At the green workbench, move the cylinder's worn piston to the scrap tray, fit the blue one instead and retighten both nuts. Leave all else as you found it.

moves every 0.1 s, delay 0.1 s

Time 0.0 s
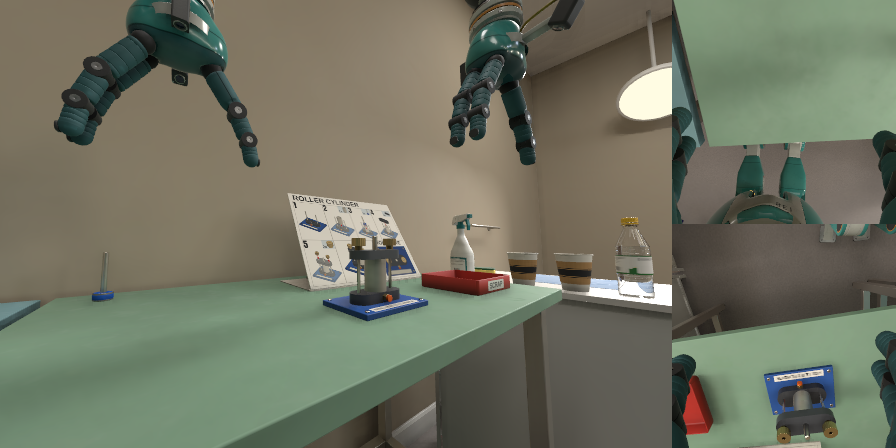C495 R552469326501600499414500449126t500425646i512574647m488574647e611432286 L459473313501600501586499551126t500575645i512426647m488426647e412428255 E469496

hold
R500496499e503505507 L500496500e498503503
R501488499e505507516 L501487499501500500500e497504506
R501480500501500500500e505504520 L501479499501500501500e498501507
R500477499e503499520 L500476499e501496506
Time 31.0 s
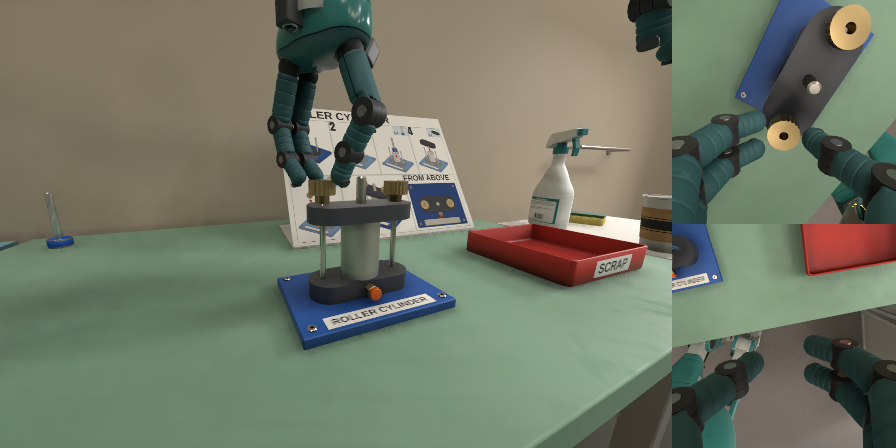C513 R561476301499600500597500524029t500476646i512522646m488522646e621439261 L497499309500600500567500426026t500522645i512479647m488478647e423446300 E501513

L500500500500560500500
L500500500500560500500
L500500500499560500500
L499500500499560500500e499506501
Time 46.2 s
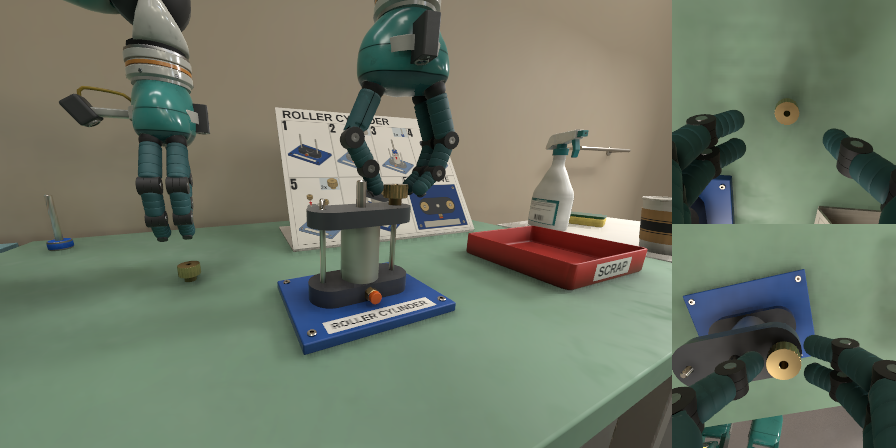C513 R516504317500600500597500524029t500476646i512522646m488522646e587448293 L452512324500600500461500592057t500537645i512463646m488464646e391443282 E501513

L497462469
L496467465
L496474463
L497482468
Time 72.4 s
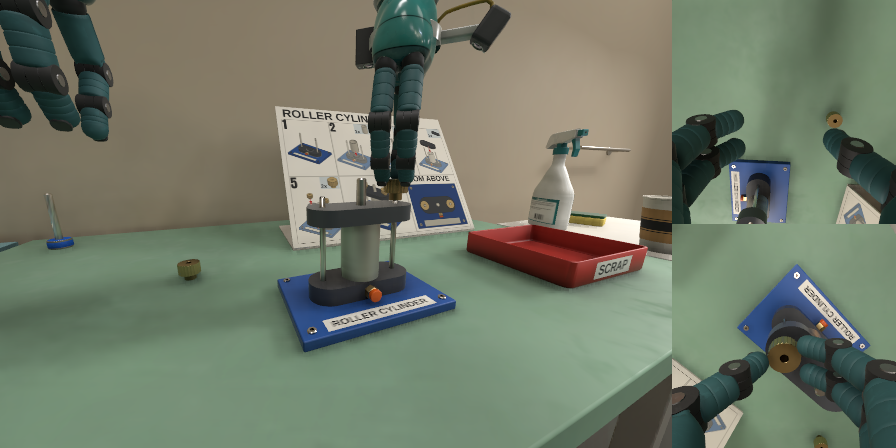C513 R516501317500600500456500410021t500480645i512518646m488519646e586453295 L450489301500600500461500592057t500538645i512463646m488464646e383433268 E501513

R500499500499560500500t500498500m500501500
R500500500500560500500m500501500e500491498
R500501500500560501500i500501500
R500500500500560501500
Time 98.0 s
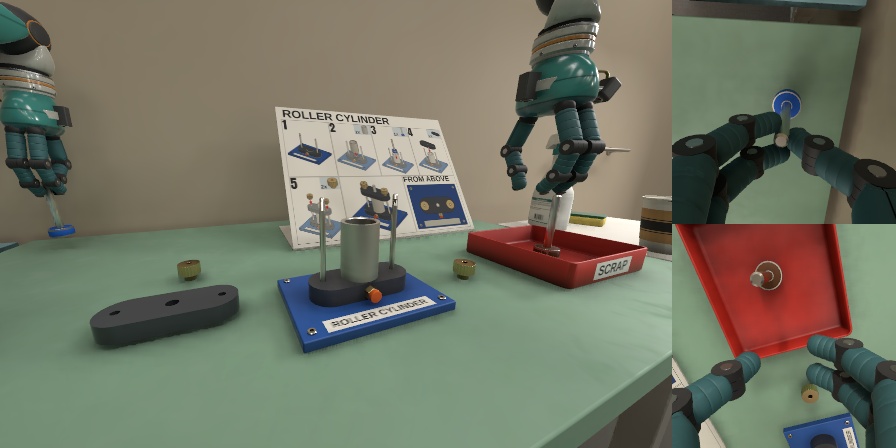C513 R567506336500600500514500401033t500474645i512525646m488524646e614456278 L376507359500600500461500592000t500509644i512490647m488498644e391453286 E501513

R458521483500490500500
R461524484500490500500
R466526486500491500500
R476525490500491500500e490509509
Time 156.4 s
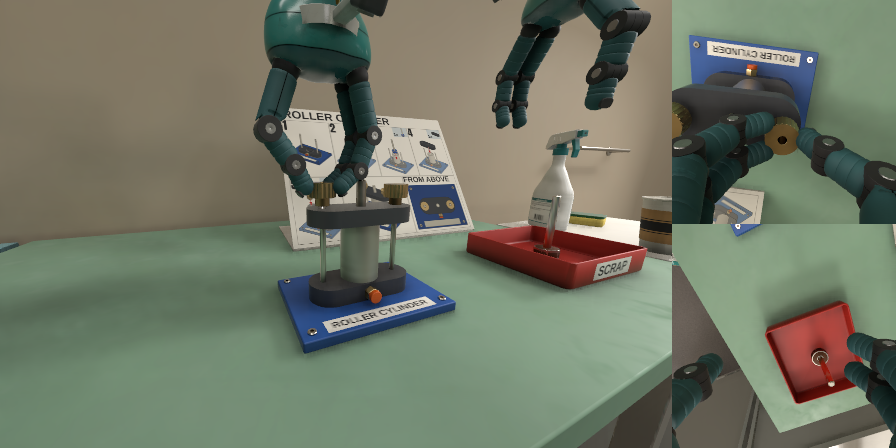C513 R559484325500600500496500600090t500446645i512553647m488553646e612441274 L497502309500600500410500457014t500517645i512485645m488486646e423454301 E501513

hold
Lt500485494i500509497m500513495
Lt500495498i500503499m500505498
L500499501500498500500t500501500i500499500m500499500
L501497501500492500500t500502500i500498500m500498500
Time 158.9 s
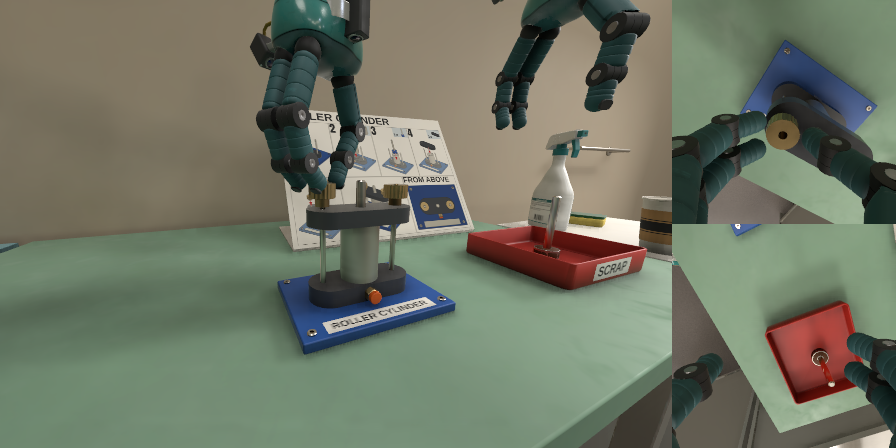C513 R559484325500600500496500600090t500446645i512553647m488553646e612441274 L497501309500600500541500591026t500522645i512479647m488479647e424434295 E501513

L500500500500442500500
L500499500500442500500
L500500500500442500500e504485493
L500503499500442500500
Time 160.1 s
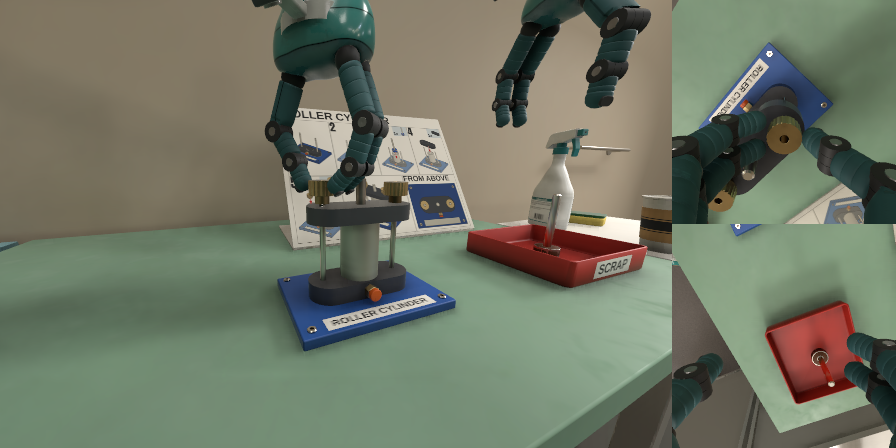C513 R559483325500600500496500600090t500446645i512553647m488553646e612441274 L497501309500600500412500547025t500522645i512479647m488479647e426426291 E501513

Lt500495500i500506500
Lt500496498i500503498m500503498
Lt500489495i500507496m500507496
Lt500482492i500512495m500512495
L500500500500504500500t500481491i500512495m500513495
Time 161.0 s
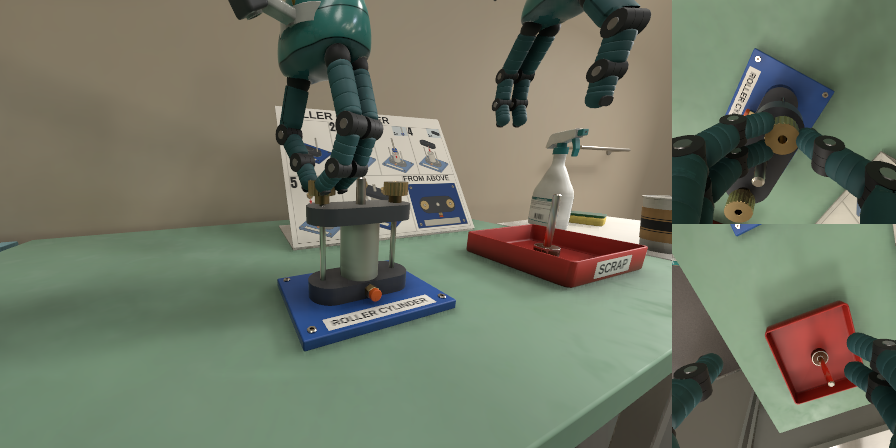C513 R559483325500600500496500600090t500446645i512553647m488553646e612441274 L497501310500600500434500575015t500517644i512485645m488485646e425428293 E501513

L500500500500560500500
L500500500500560500500
L500500500499560500500
L500500500499560500500
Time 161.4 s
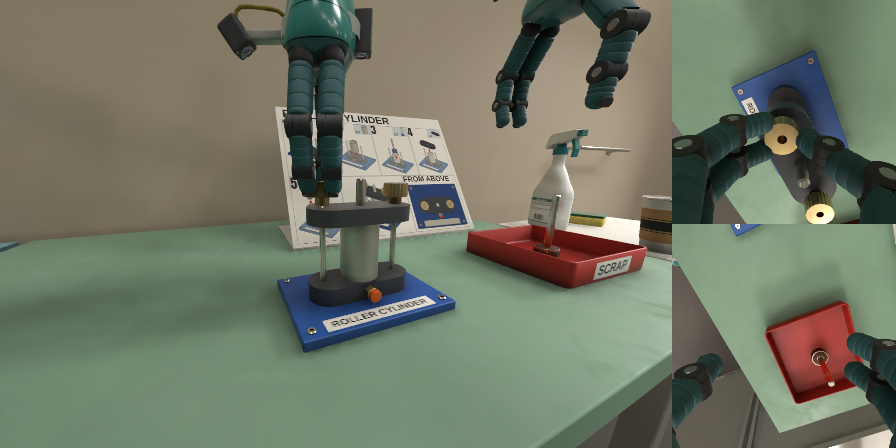C513 R559484325500600500496500600090t500446645i512553647m488553646e612441274 L497502310500600500518500598015t500517644i512485646m488485646e424434295 E501513

L500499500500559500500e499508503
L500499500500559500500
L500500500500560500500
L499500501500560500500
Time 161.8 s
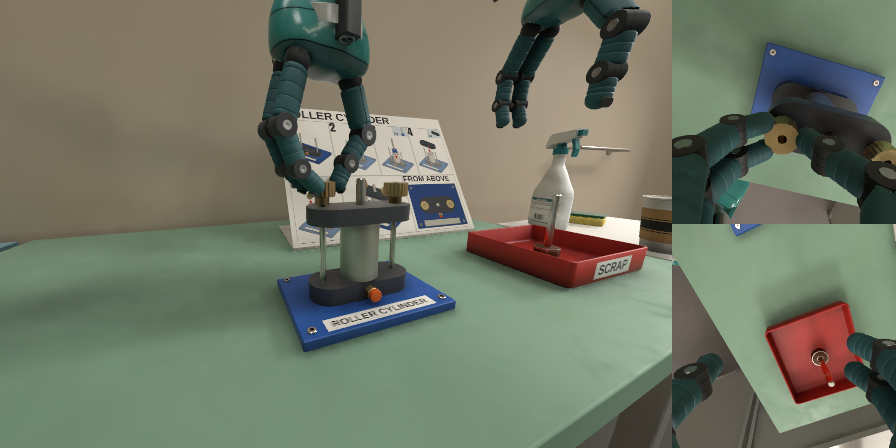C513 R559484325500600500496500600090t500446645i512553647m488553646e612441274 L497502309500600500592500538015t500517644i512485646m488485646e423440298 E501513

L499500501500560500500e499509503
L500500501499560500500
L499500501499560500500
L499500501500560499500
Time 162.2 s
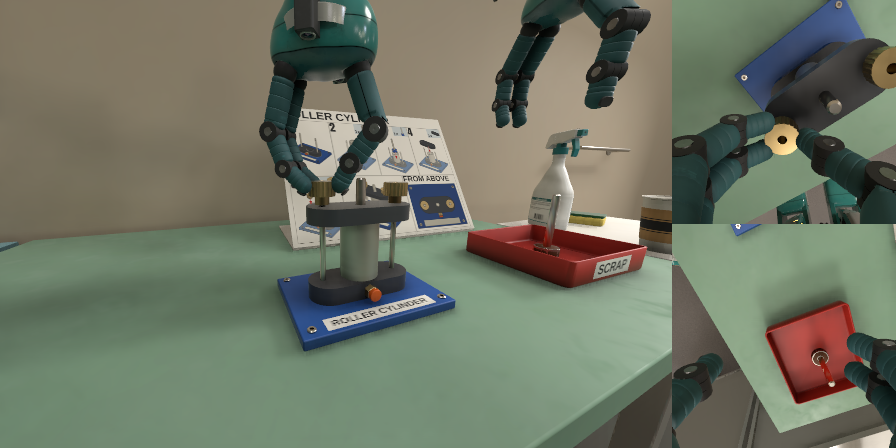C513 R559483325500600500496500600090t500446645i512553647m488553646e612441274 L497502309499600500592500462015t500517644i512485646m488485646e423444299 E501513

L500500501500560500500e500507502
L500500502500559500500
L500500502499559500500
L500500502499560500500
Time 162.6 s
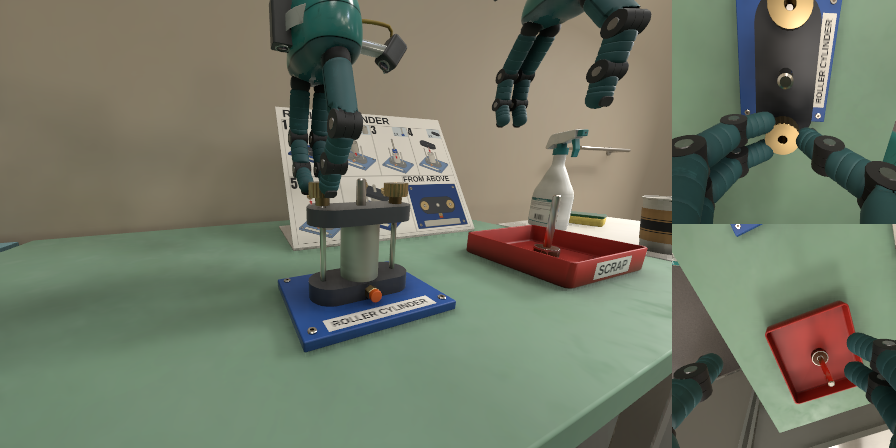C513 R559484325500600500496500600090t500446645i512553647m488553646e612441274 L497502309500600500517500402015t500517645i512486646m488486646e423449300 E501513

L500500502499560500500e500508502
L500500501500560500500
L501500501500560500500
L501500501499556500500e501504501
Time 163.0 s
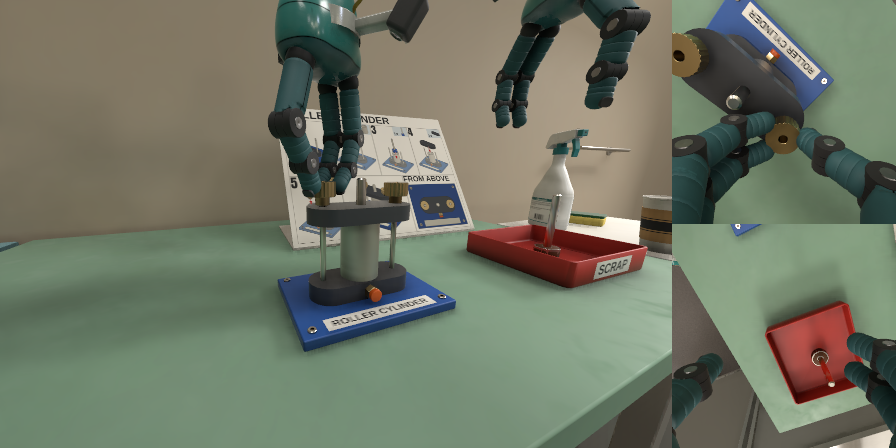C513 R559483325500600500496500600090t500446645i512553647m488553646e612441274 L497502309500600500434500425014t500517645i512486646m488486646e423453301 E501513

L501500501499535500500
L501500501500513500500
hold
hold
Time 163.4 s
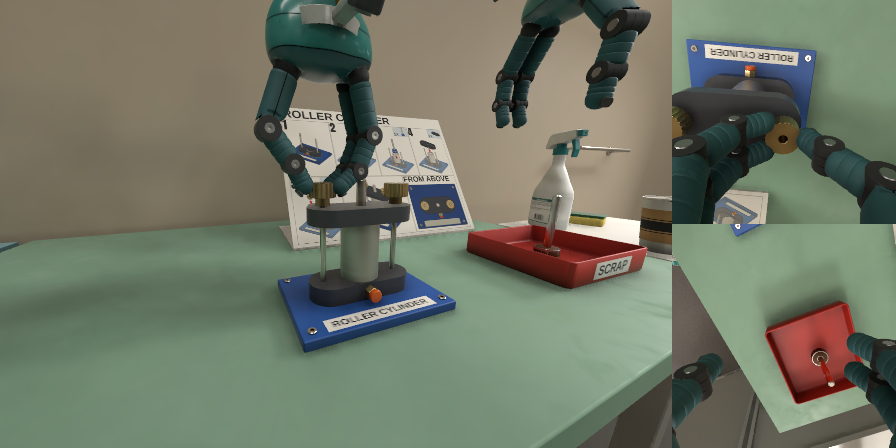C513 R559484325500600500496500600090t500446645i512553647m488553646e612441274 L497502309500600500409500459014t500517645i512486646m488486646e423453301 E501513

L501499501t500485494i500510496m500510496
L501498501500498500500t500495498i500504499m500504499
L501497501500491500500t500501500i500499500m500499500
L501496501500482500500t500502500i500498500m500498500
L500496500500465500500t500502500i500497500m500497500
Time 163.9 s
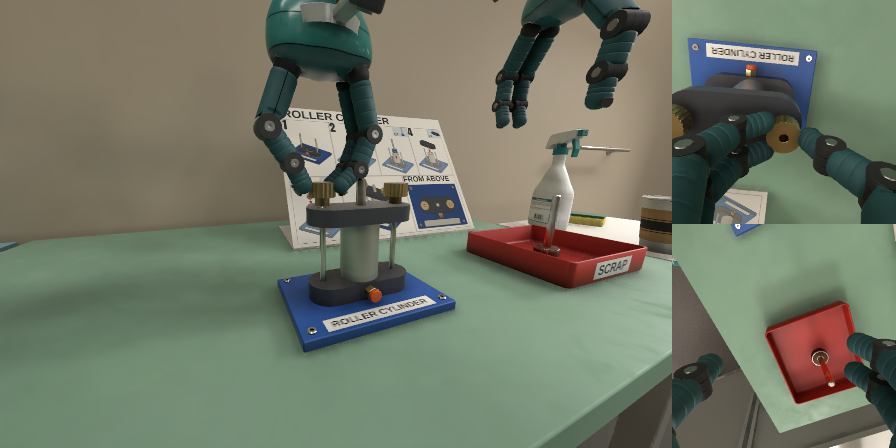C513 R559484325500600500496500600090t500446645i512553647m488553646e612441274 L497501309500600500412500452018t500520645i512484646m488485646e423453301 E501513

L500498499501450500500
L501499499501443500500t500500499
L501500500500442500500i500498500m500497500e500491498
L500500500500442500500i500498500
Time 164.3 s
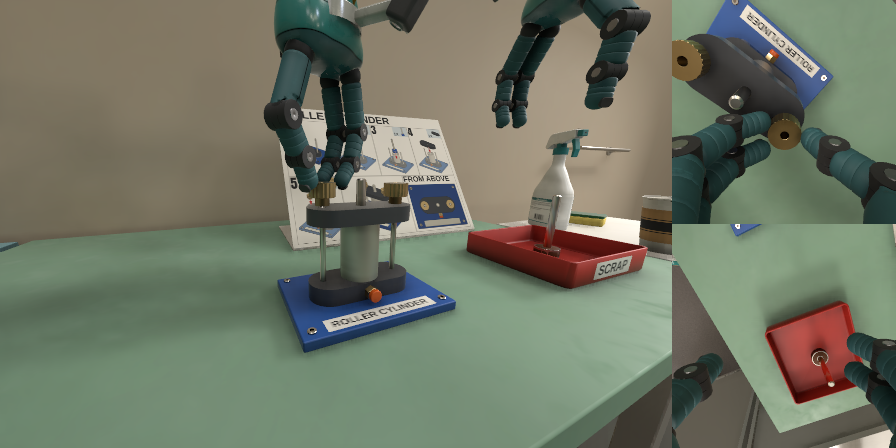C513 R559484325500600500496500600090t500446645i512553647m488553646e612441274 L497500309500600500467500406022t500521645i512482646m488482646e423449300 E501513

L500500500501442500500t500500501
L500500500501442500500e500489497
L500500500501441500500i500499500m500499500
L500500500501441500500t500501500
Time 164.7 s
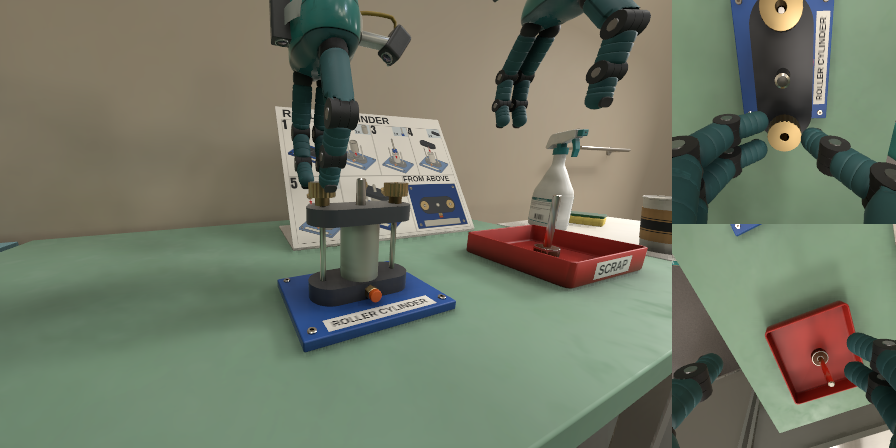C513 R559483325500600500496500600090t500446645i512553647m488553646e612441274 L497500309500600500551500414024t500521645i512480646m488480646e423445299 E501513

L500500500500442500500
L500500500500442500500e500489497
L500500500501442500500
L501500500501442500500
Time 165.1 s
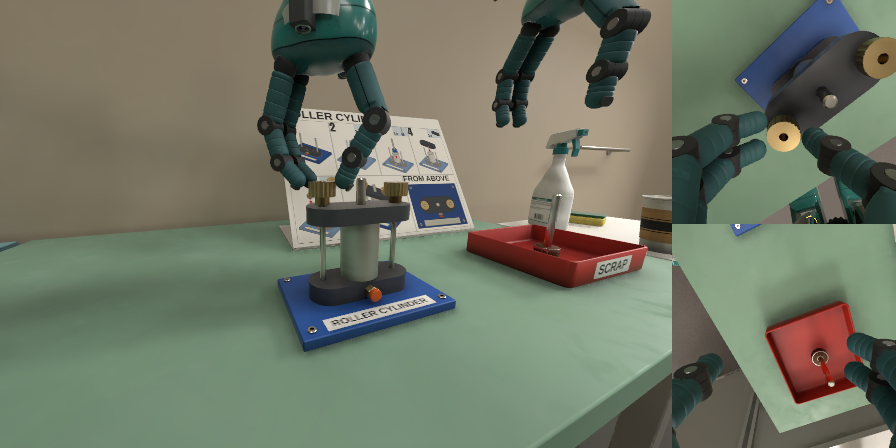C513 R559484325500600500496500600090t500446645i512553647m488553646e612441274 L497501309499600500596500473025t500522645i512480646m488480646e423442298 E501513

L500501500500442500500e502489496
Re499497499 L500499501501442500500
L499499500501441500500
L500499500501441500500
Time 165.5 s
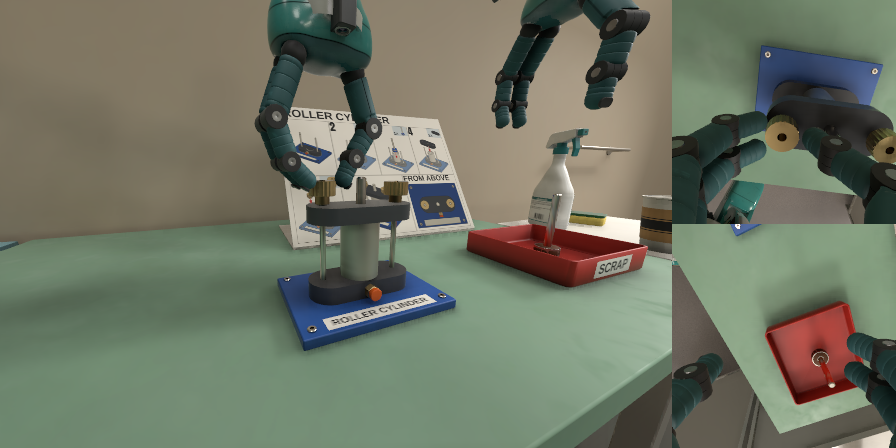C513 R559483325500600500496500600090t500446645i512553647m488553646e612439274 L497500310500600500576500565025t500522645i512480646m488480646e424435296 E501513

L500501500500442500500
L500500500500442500500
L500500500500442500500e503486494
L500500500501442500500
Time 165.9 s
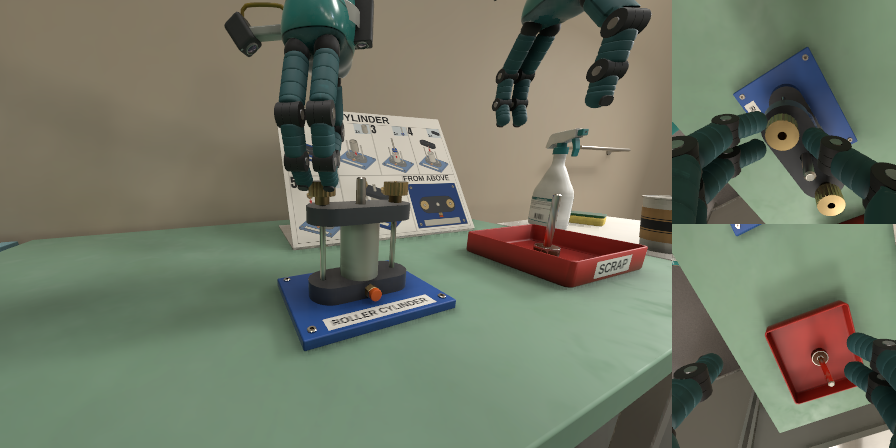C513 R559483325500600500496500600090t500446645i512553647m488553646e612440274 L497500310500600500510500600025t500522645i512480646m488480646e424433295 E501513

L500500500501442500500
L499503500500442500500
L500504500500446500500
L500504499500466500500
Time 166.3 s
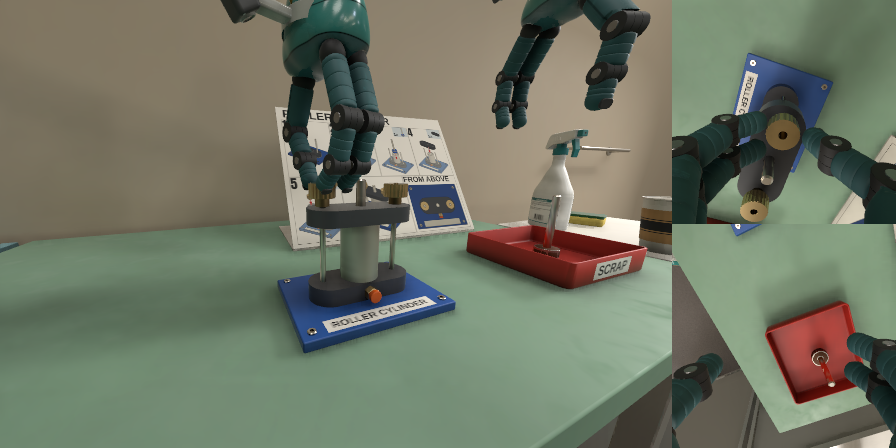C513 R559484325500600500496500600090t500446645i512553647m488553646e612440274 L497501310500600500430500572025t500522645i512480646m488480646e426427292 E501513

L500501500500488500500e502495497
L499500500500498500500
hold
hold
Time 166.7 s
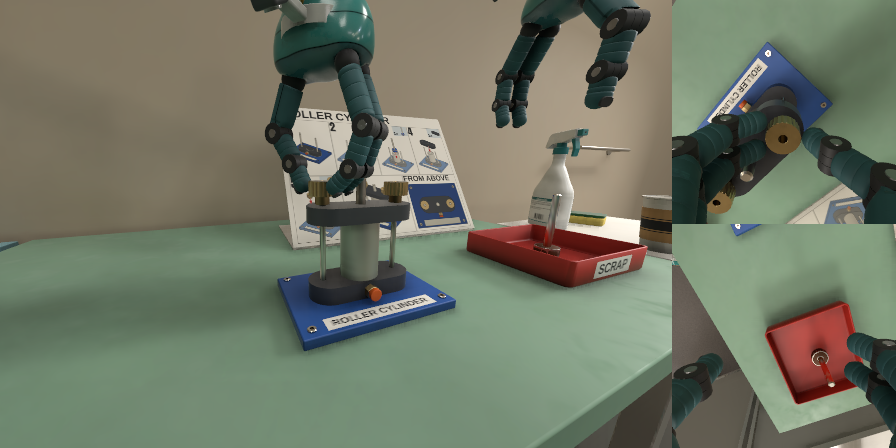C513 R559483325500600500496500600090t500446645i512553647m488553646e612439274 L497501310500600500412500547025t500522645i512480646m488480646e426425291 E501513

Lt500496500i500503500m500503500
Lt500495500i500504500m500504500
Lm500504500
Lt500501500i500504500m500504500
Lt500494498i500503499m500503499
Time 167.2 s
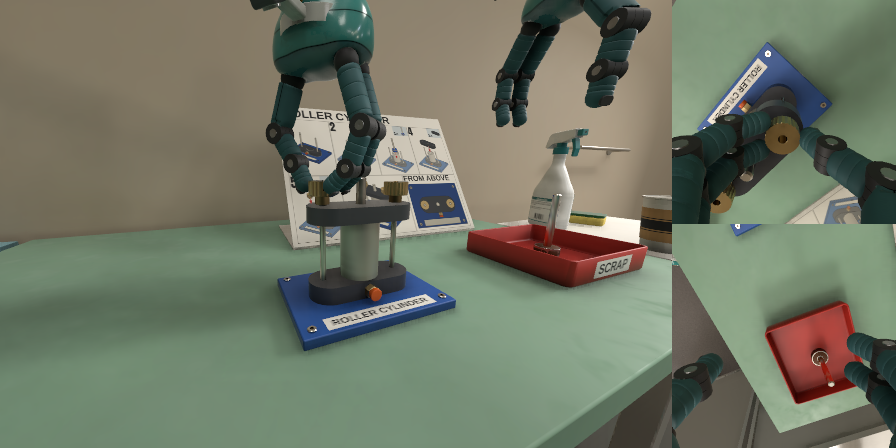C513 R559483325500600500496500600090t500446645i512553647m488553646e612439274 L497501310500600500412500547019t500519645i512484646m488484646e426425291 E501513

Lt500486494i500508497m500508497
Lt500479490i500513494m500513494
Lt500480491i500513495m500513495
L501499500500504500500t500480492i500514495m500513495
L501499500500525500500
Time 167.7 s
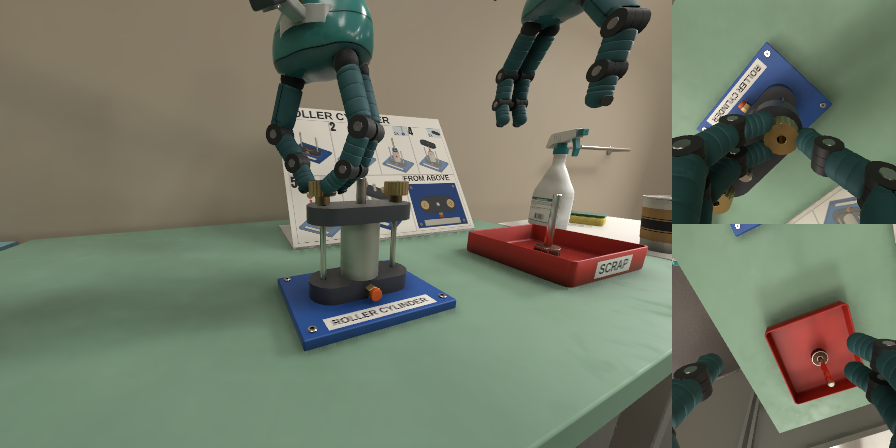C513 R559483325500600500496500600090t500446645i512553647m488553646e612440274 L497502310500600500413500549015t500517644i512485646m488485645e426425291 E501513

L501499500500547500500
L501499500500558500500t500481491
L501500500499560500500
L500500500499560500500e497511505
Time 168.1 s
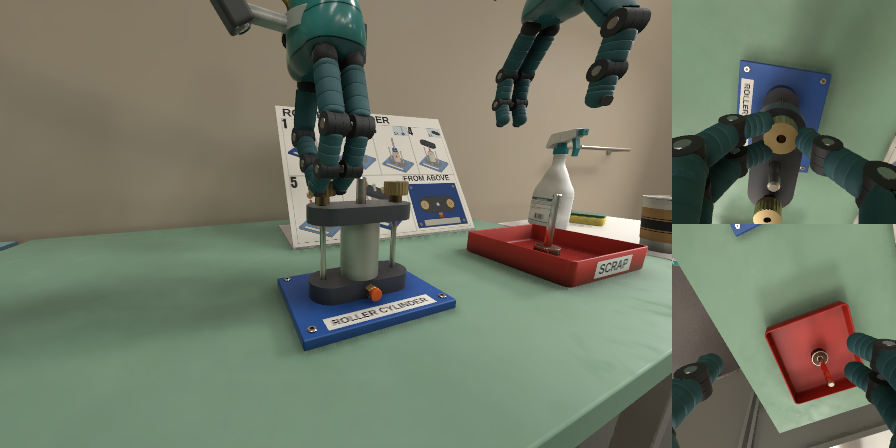C513 R559483325500600500496500600090t500446645i512553647m488553646e612440274 L497502310500600500473500596014t500516645i512484646m488485645e425431294 E501513

L500500500500560500500
L500500500500560500500
L500500500499560500500
L499500500499560500500e496511504
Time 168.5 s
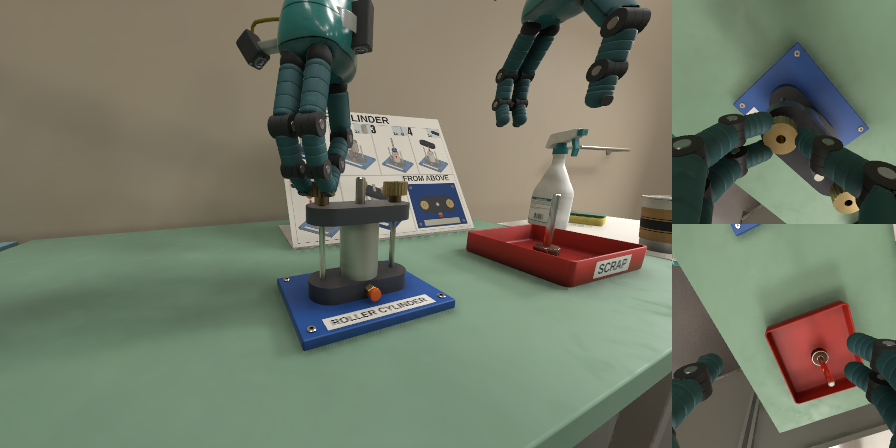C513 R559483325500600500496500600090t500446645i512553647m488553646e612439274 L497502310500600500559500581014t500516645i512484646m488485646e424436296 E501513

L499500500500560500500
L499500500500560500500
L499500501500559500500
L499500501499559500500e498508502
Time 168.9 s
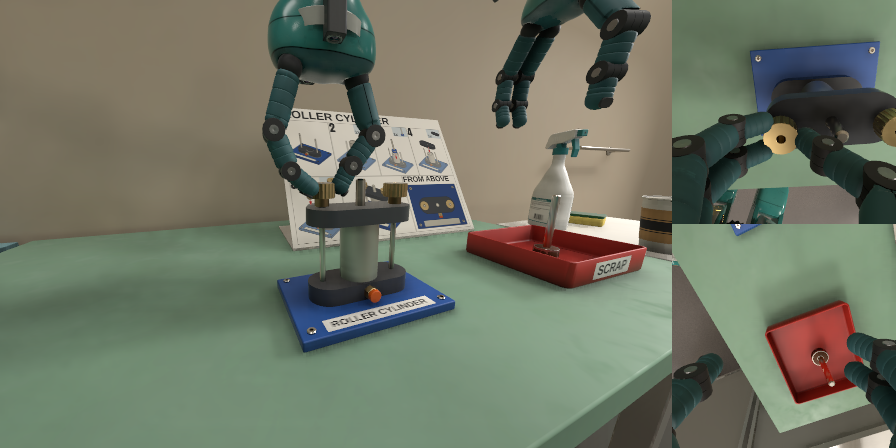C513 R559484325500600500496500600090t500446645i512553647m488553646e612440274 L497502309500600500600500505014t500516645i512484646m488485646e423442298 E501513

L499500502499560500500
L499500502500560499500
L499500502500560499500
L499500503500560500500e498508502
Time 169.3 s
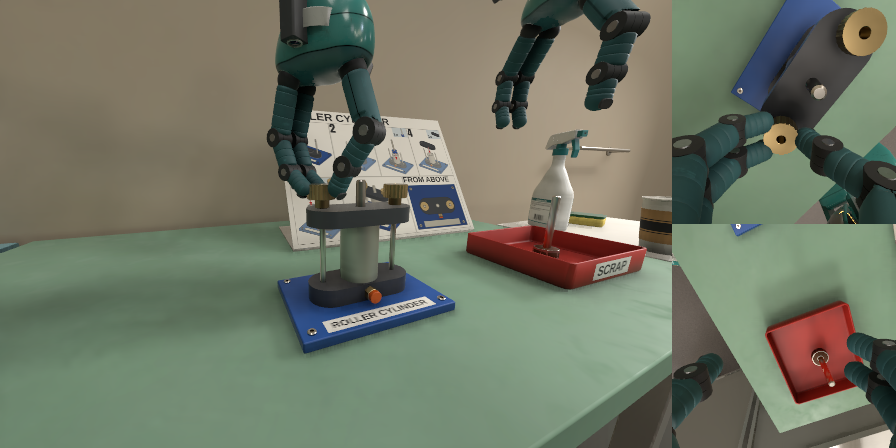C513 R559484325500600500496500600090t500446645i512553647m488553646e612440274 L497502309500600500567500425014t500516645i512485646m488485646e423446300 E501513

L500500503500560500500
L500500503500560500500
L500500502500560500500
L501500502500559500500e501507502
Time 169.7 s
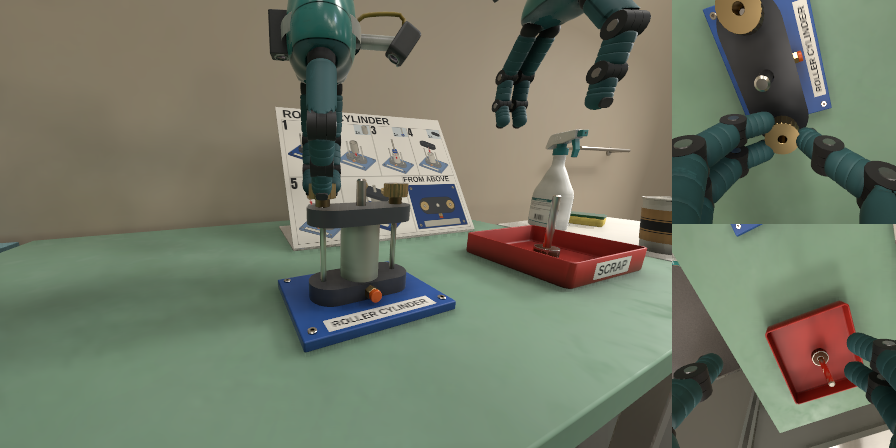C513 R559484325500600500496500600090t500446645i512553647m488553646e612440274 L497502309500600500494500400014t500517645i512485646m488486645e423449300 E501513

L501500502500559500500
L501499502499560500500
L501500502499556500500e500505501
L501500502500535499500
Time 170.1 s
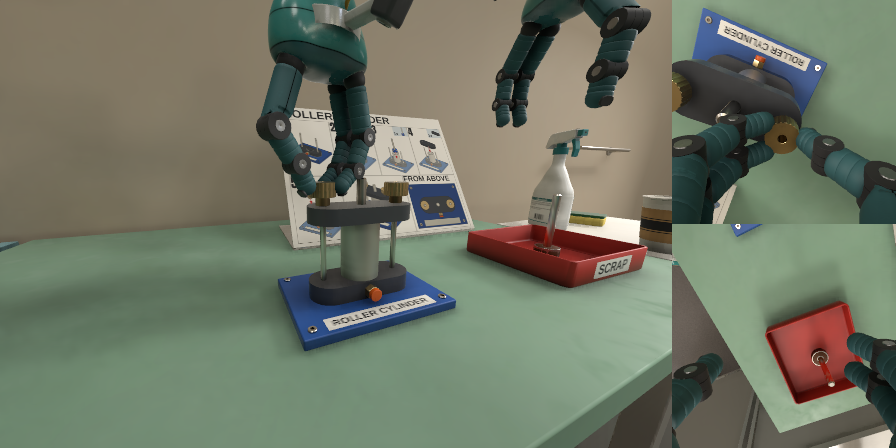C513 R559483325500600500496500600090t500446645i512553647m488553646e612440274 L497502309500600500414499449014t500517645i512485646m488486645e423453301 E501513

L501500501500513500500
L502500501500502500500
Li500514494
L501499501t500485494i500511496m500509497
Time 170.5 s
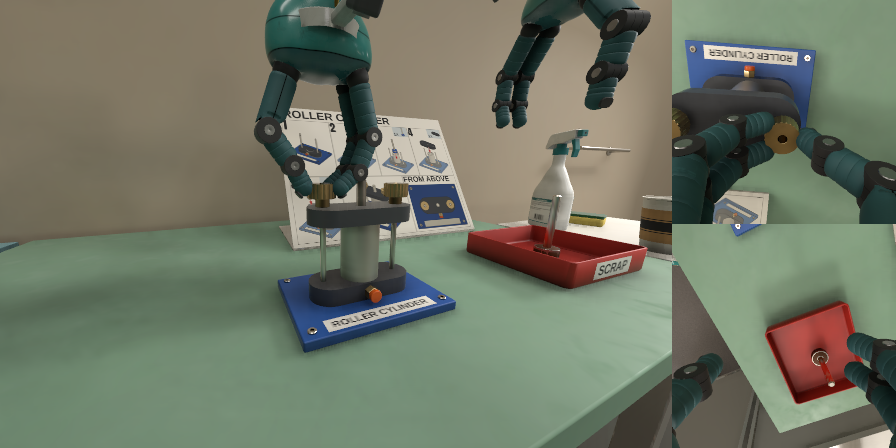C513 R559484325500600500496500600090t500446645i512553647m488553646e612440274 L497502309500600500409500459015t500517645i512485646m488486645e423453301 E501513

Lt500495498i500504499m500503499
L501498501500498500500t500501500i500499500m500499500
L501497501500492500500t500502500i500498500m500498500
L501497501501482500500t500502500i500497500m500497500
L501497500501465500500
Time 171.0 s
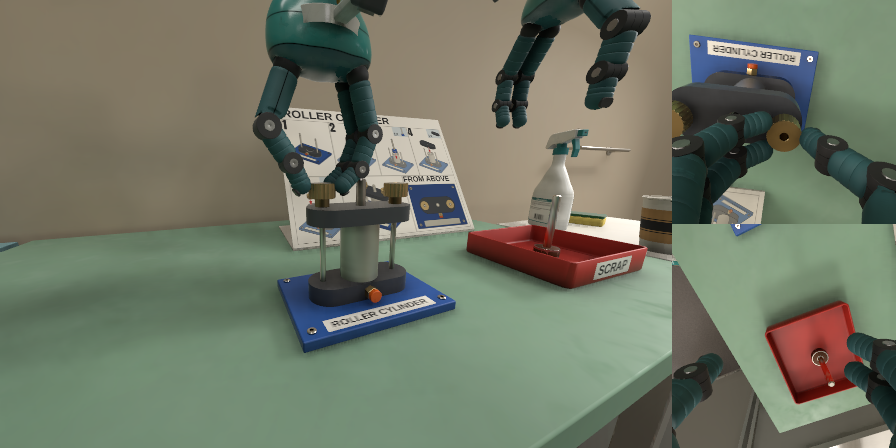C513 R559484325500600500496500600090t500446645i512553647m488553646e612440273 L497501310500600500412500452020t500520645i512483646m488484646e423453301 E501513

L501498499500450500500t500500499
L500499500500444500500t500499499
L500500500501442500500e498489497
L500500500501442500500
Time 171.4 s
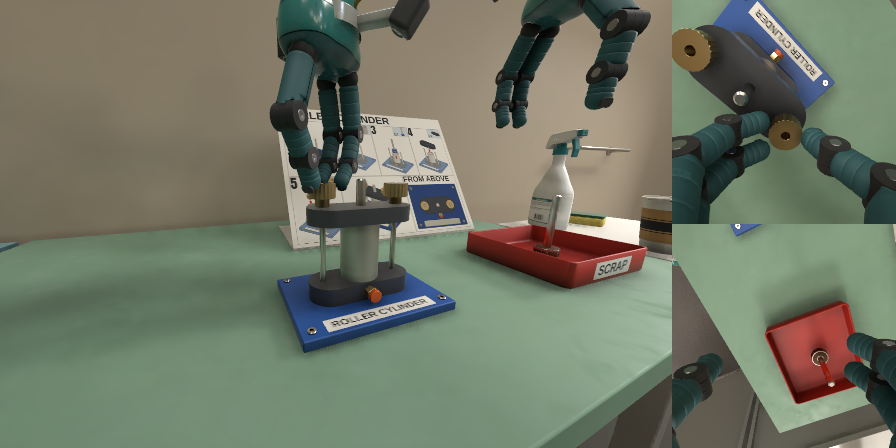C513 R559484325500600500496500600090t500446645i512553647m488553646e612440274 L497501310500600500467500406022t500521645i512481646m488482646e423450301 E501513

L500499500500442500500
L500500500500442500500
L501500500501441500500e499490497
L500500500501441500500
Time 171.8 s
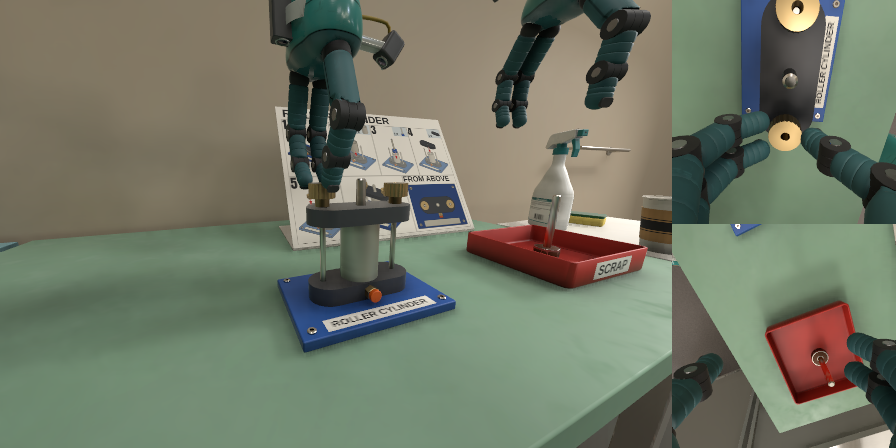C513 R559484325500600500496500600090t500446645i512553647m488553646e612440273 L497501309500600500560500420022t500521645i512481646m488482646e423445299 E501513

L500500500501442500500
L500501500500442500500i500499500m500498500e500489497
Re500504502 L500500500500442500500t500500501i500498500
L500499500501442500500t500501501m500498501
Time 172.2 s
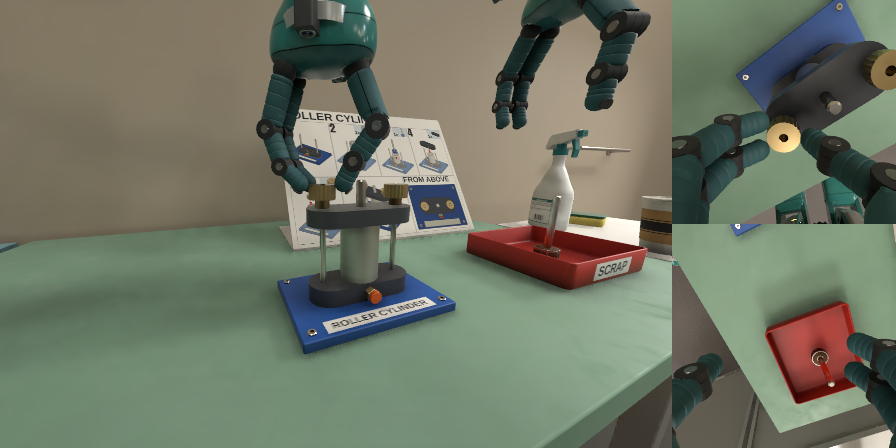C513 R559484325500600500496500600090t500446645i512553647m488553646e612440274 L497501309500600500600500495023t500521645i512481646m488481646e423441298 E501513

L500501500501442500500m500498501e501489496
L500499501501442500500
L500500500500442500500
L500500500500441500500e501488495
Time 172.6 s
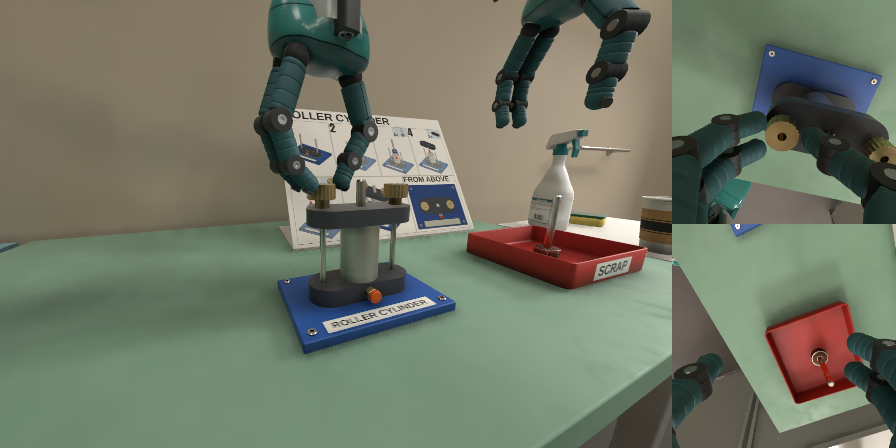C513 R559484325500600500496500600090t500446645i512553647m488553646e612441274 L497501310500600500569500573025t500521646i512480646m488480647e424437296 E501513

L500499500500441500500
L500500500500442500500
L500500500501442500500
L500500500501442500500e504485493
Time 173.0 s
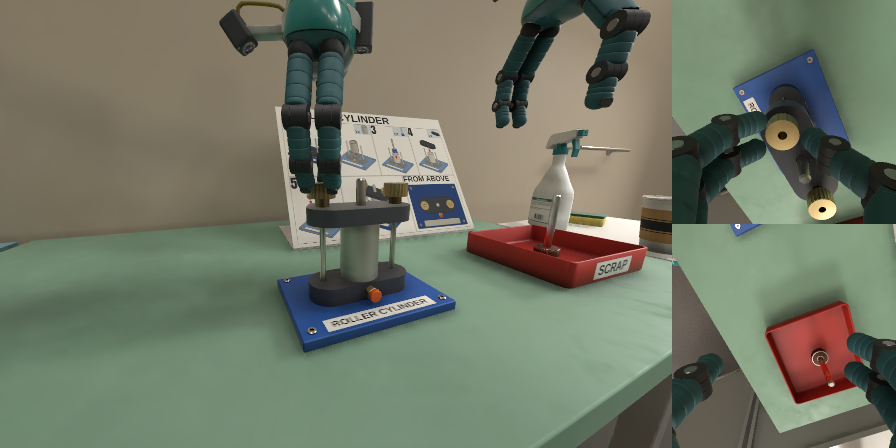C513 R559484325500600500496500600090t500446645i512553647m488553646e612441274 L497501310500600500488500599025t500521646i512480646m488479647e424431294 E501513

L499500500500442500500
L500503500500442500500
L500505500500446500500
L500503500500466500500
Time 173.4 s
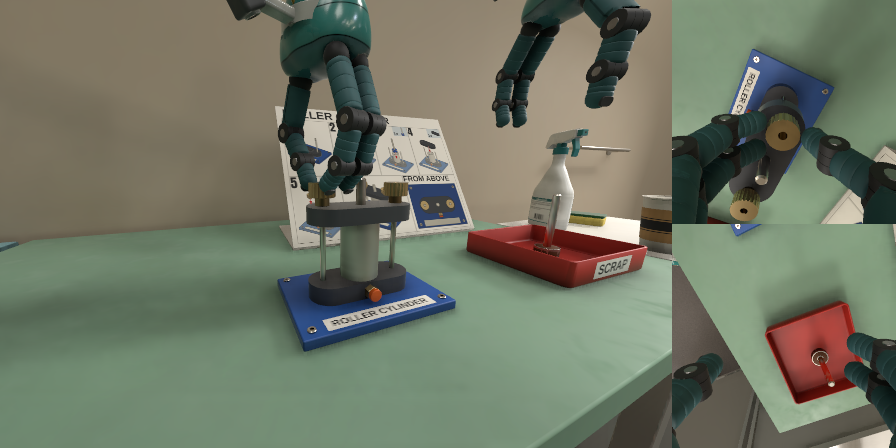C513 R559483325500600500496500600090t500446645i512553647m488553646e612440274 L497501310500600500423500564025t500521646i512480646m488479647e426427292 E501513

L500501500500488500500
L500500500500498500500
hold
Lt500496500i500503500m500504500
Lt500495500i500504500m500505500
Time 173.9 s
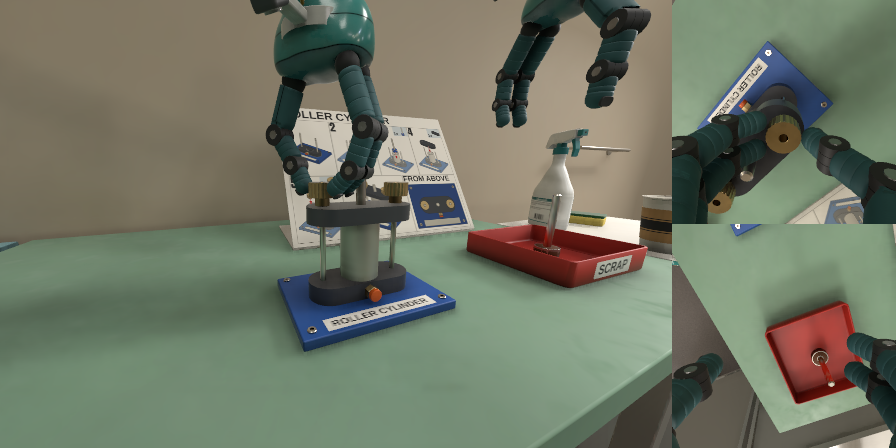C513 R559483325500600500496500600090t500446645i512553647m488553646e612440274 L497502310500600500412500547025t500521646i512480646m488480647e427425291 E501513

Lt500495500m500505500
Lt500500499i500504501
Lt500492497i500505499m500505498
Lt500484493i500511496m500510496
L500500500500504500500t500478490i500515493m500514494
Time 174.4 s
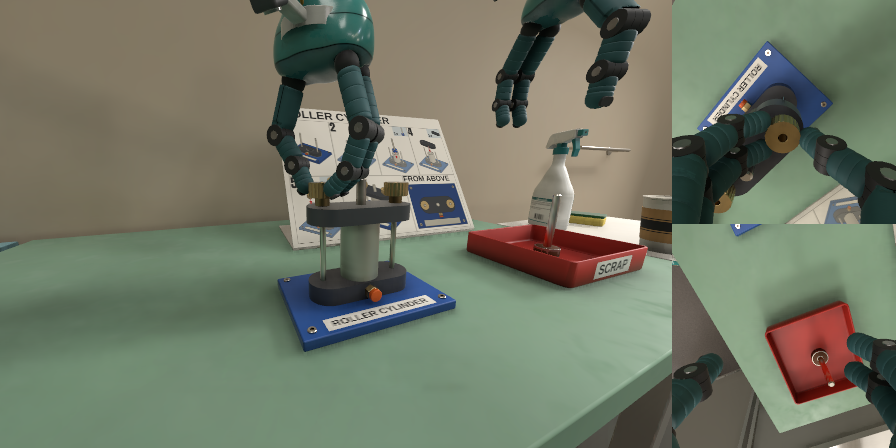C513 R559483325500600500496500600090t500446645i512553647m488553646e612440274 L497502310500600500412500548018t500519645i512483647m488485647e426425291 E501513

L500500500500525500500
L500499500500547500500t500479491i500515494m500513495e497508504
L500499499499557500500
L500499499499559500500t500482492i500514494m500511495
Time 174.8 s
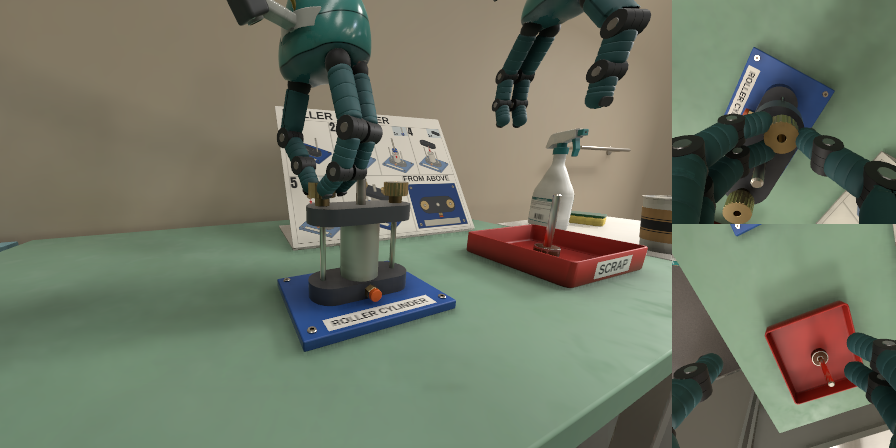C513 R559483325500600500496500600090t500446645i512553647m488553646e612440274 L497502310500600500434500575014t500516645i512484646m488487646e426427292 E501513

L499499499500560500500t500480491i500516494m500513495
L499499500500560500500e497511505
L499500500500560500500
L499500500500560500500
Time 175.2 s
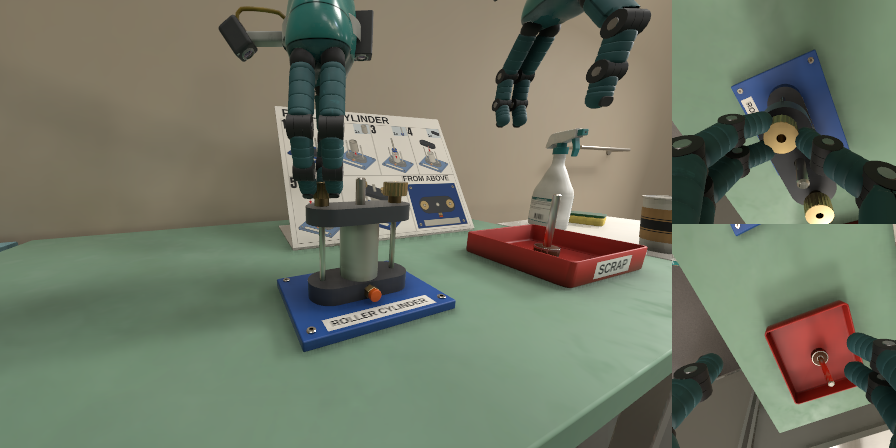C513 R559484325500600500496500600090t500446645i512553647m488553646e612440274 L497502310500600500517500598014t500516645i512484646m488486646e424433295 E501513

L498500500500560500500
L498500501500560500500e498509503
L498500501500560500500t500481492i500515494m500513495
L498499502500559500500
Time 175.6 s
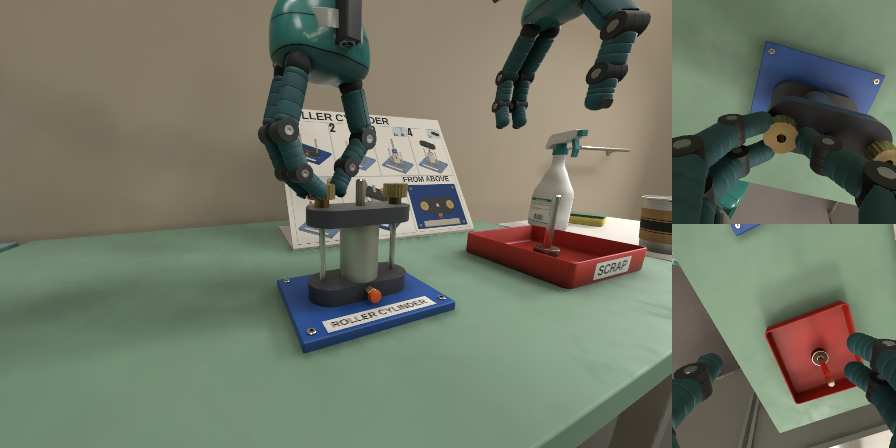C513 R559484325500600500496500600090t500446645i512553647m488553646e612441274 L497502309500600500588500548014t500516645i512484646m488486646e423438297 E501513

L498499502500559500500
L499500502500560500500e499508503
L499500503500560500500t500482492i500514494m500511495
L499500503500560500500t500483493m500511496
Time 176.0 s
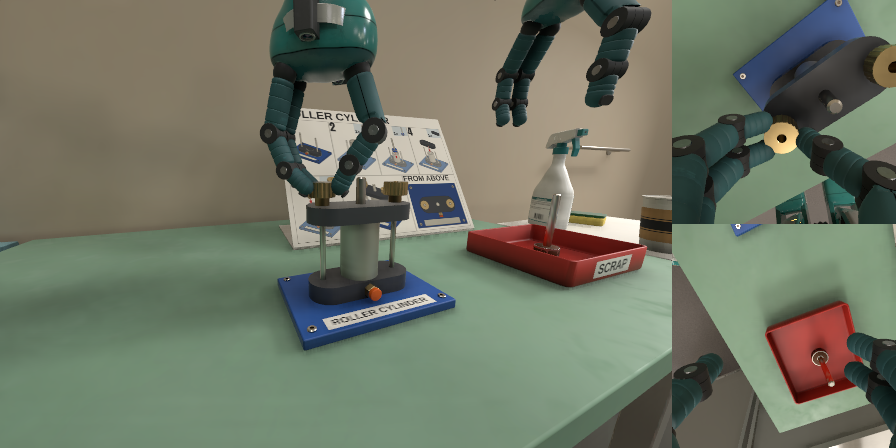C513 R559483325500600500496500600090t500446645i512553647m488553646e612440274 L497502309500600500592500462014t500517645i512484646m488487646e423443299 E501513

L500500503500560500500i500513495m500510496
L500500503500560500500e500507502
L500500503500559500500
L501500503500559499500
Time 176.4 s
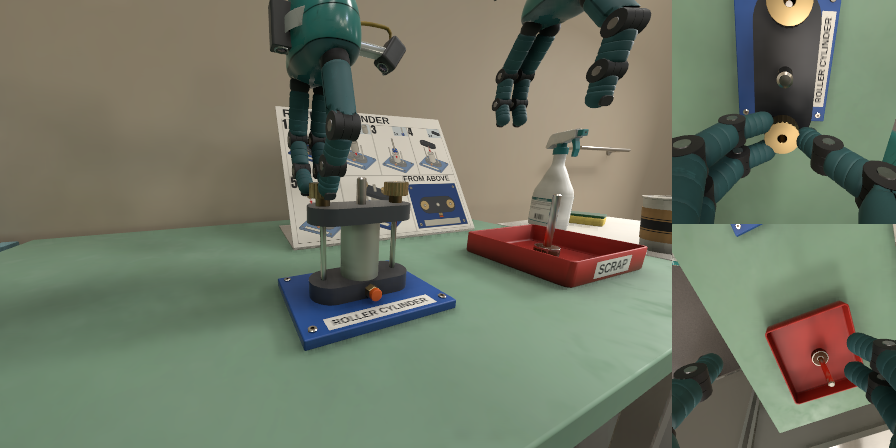C513 R559483325500600500496500600090t500446645i512553647m488553646e612440274 L497502309500600499528500404014t500517645i512484646m488487646e423447300 E501513

L501500502500560499500
L501500502500560500500
L502500502500560500500e502507502
L502500502500556500500
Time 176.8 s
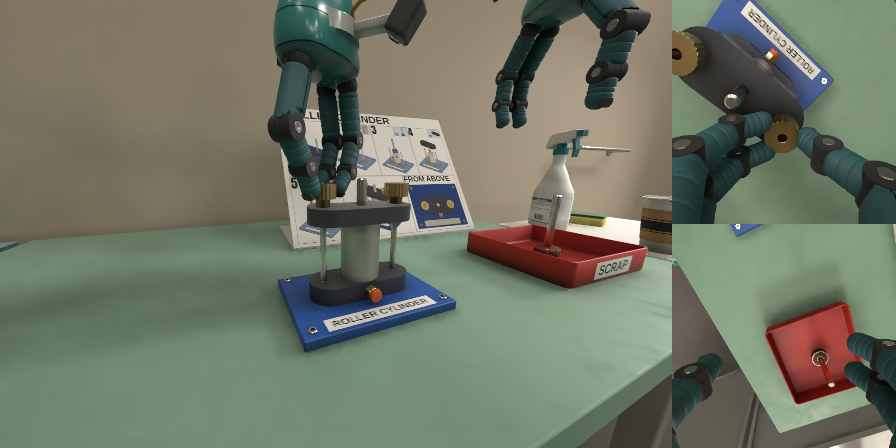C513 R559484325500600500496500600090t500446645i512553647m488553646e612441274 L497502309500600500434500425014t500517645i512484646m488487646e423452301 E501513

L502500501500535500500t500483493i500512495m500508497
L501500501500513500500
hold
hold
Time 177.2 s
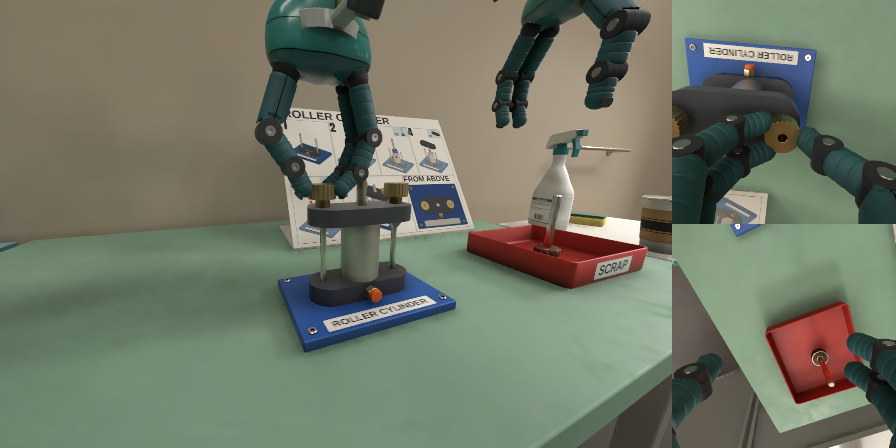C513 R559484325500600500496500600090t500446645i512553647m488553646e612441274 L497502309500600500409500459014t500517645i512484646m488487646e423454301 E501513

R500500500
Lt500489496i500508497m500506498
L502499500t500497499i500502499m500501499
L502498500500497500500t500501500i500499500m500499500
L501497500500490500500t500502500i500498500m500498500
L501497500500479500500t500503500i500497500m500497500
